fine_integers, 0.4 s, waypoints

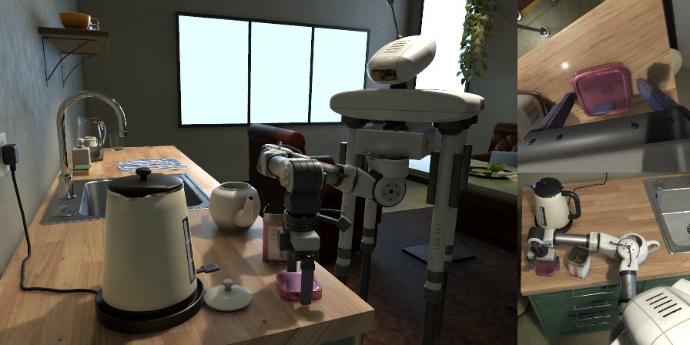R 766 -12 17, 0 -1 -100, 74 67 0, 110. Camera 1408 317 400, -81 -55 -21, -56 83 2
76591,-1244,1738,12763,28645,-50,11000

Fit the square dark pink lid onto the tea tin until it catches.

76589,-1246,1809,12758,28643,-43,7139
